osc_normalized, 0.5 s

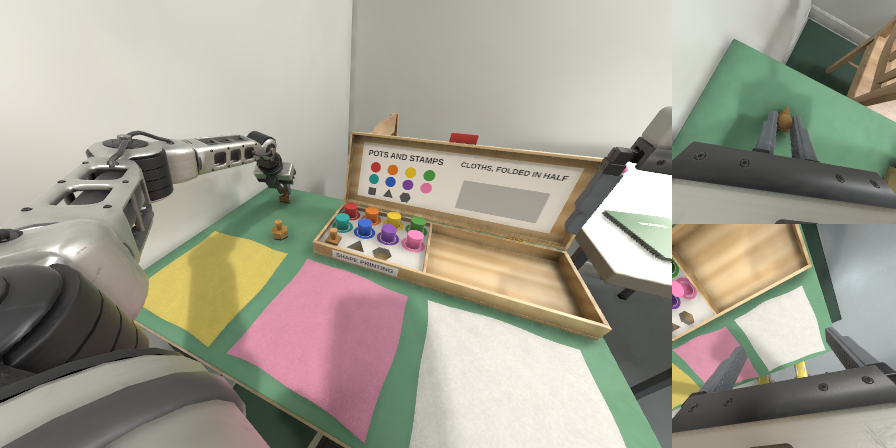R 452 -112 249, 0 0 -100, 0 -100 0, 110. L 563 597 46, 45 23 -86, 45 -89 0, 19. Base. Head 36 36. Camera 111 51 403, 65 48 -59, 59 -81 0

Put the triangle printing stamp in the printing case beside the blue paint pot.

[0.000, 0.000, 0.000, 0.000, 0.000, 0.000, -1.00, 0.001, -0.001, 0.155, 0.000, 0.000, -0.013, 0.77, 0.000, 0.000, 0.000, 0.000, 0.000]
